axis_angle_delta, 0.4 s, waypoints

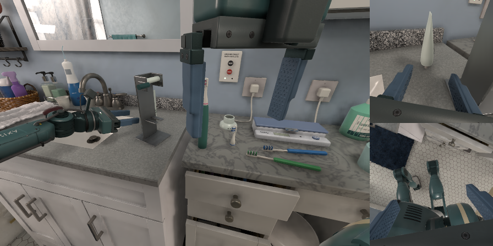R 245 -152 229, 0 0 -100, 0 -100 0, 110. L 671 -25 63, 42 -88 -22, -91 -40 -13, 60. Camera 115 -32 305, 83 -31 -46, -35 -94 0

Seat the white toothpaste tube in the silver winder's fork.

right position: 0.0 0.0 0.0
left position: 1.8 -2.2 -1.0; rotation: -0.57 0.30 0.77 11.4
